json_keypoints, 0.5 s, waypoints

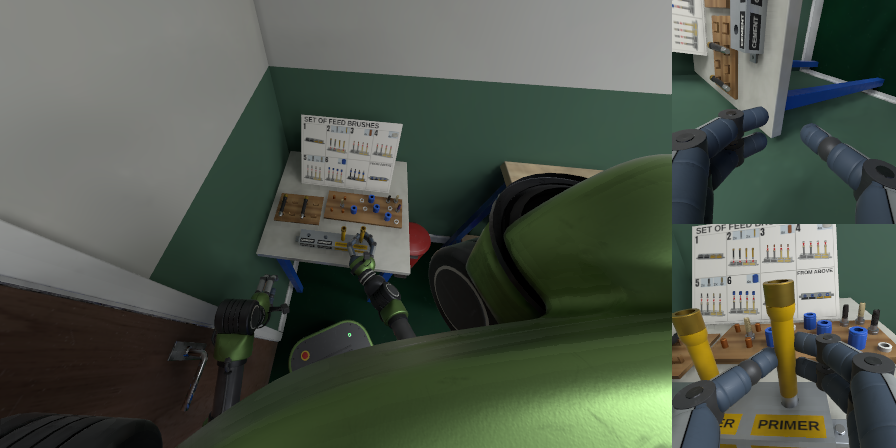R 408 -261 90, 90 -42 -7, -42 -91 1, 9, tips 0 -12 144, 12 14 146, -12 14 146. L 349 93 114, 67 -33 -66, -60 29 -75, 26, tips 0 22 145, 12 -21 147, -12 -21 147. Base. Head -22 60. Camera 92 -25 845, 46 -19 -86, -38 -92 0
{"right": {"points": [299.8, -210.2, 99.3, 414.5, -247.3, 90.2, 402.3, -273.7, 90.4], "thumb": [0.0, -12.2, 143.9], "index": [11.5, 14.0, 145.8], "middle": [-11.5, 14.0, 146.1]}, "left": {"points": [268.4, 132.1, 193.3, 335.4, 99.5, 96.6, 362.7, 86.3, 130.8], "thumb": [0.0, 22.0, 145.2], "index": [11.5, -20.8, 146.6], "middle": [-11.5, -20.8, 146.6]}, "base": [0.0, 0.0, 0.000], "head": [-0.392, 1.044]}

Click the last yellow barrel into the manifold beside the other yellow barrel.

{"right": {"points": [300.1, -209.8, 80.0, 412.8, -251.1, 70.7, 404.4, -269.2, 70.8], "thumb": [0.0, 14.9, 128.8], "index": [11.5, -11.8, 132.9], "middle": [-11.5, -12.8, 132.2]}, "left": {"points": [268.5, 132.0, 193.4, 335.4, 99.4, 96.5, 362.9, 86.1, 130.8], "thumb": [0.0, 22.3, 145.3], "index": [11.5, -20.8, 147.0], "middle": [-11.5, -20.8, 147.0]}, "base": [0.1, 0.0, 0.000], "head": [-0.389, 1.042]}
